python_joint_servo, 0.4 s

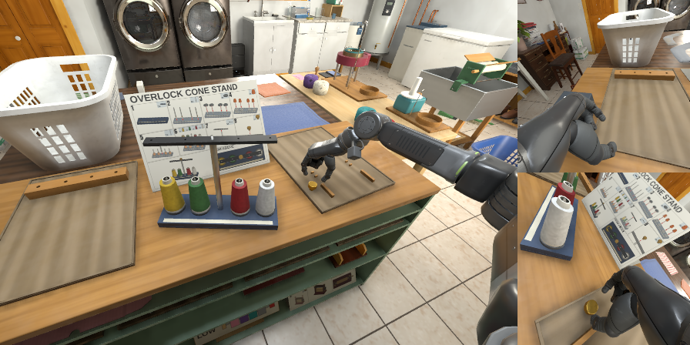R joints 79 69 -77 80 106 -56 -36, 536 -407 872, -1 0 -100, 77 64 0, 27, tips 15 18 124, 15 76 125, 6 43 74, -10 40 66, -21 39 60. L joints 76 91 -74 119 63 -47 78, 468 391 933, 24 -40 -88, -87 -50 0, 26, tips 15 -19 124, 15 -75 126, 7 -43 74, -10 -41 66, -21 -39 60. Torso joints 240. Base. Head -22 36. Camera 117 -32 1336, 69 -30 -66, -37 -93 3
right.servo_j([1.379, 1.208, -1.337, 1.404, 1.842, -0.980, -0.625])
right.gripper.move(0.027)
right.move_thumb(0.015, 0.018, 0.124)
right.move_index(0.015, 0.076, 0.125)
right.move_middle(0.006, 0.043, 0.074)
right.move_ring(-0.010, 0.040, 0.066)
right.move_little(-0.021, 0.039, 0.060)
left.servo_j([1.320, 1.596, -1.299, 2.078, 1.105, -0.819, 1.361])
left.gripper.move(0.026)
left.move_thumb(0.015, -0.019, 0.124)
left.move_index(0.015, -0.075, 0.126)
left.move_middle(0.007, -0.043, 0.074)
left.move_ring(-0.010, -0.041, 0.066)
left.move_little(-0.021, -0.039, 0.060)
torso.move(0.240)
base.move(0.000, 0.000, 0.000)
head.move(-0.381, 0.633)

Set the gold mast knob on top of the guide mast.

right.servo_j([1.309, 1.193, -1.341, 1.382, 1.850, -0.914, -0.665])
right.move_ring(-0.010, 0.041, 0.066)
right.move_little(-0.021, 0.040, 0.060)
left.move_index(0.015, -0.076, 0.125)
left.move_middle(0.007, -0.044, 0.073)
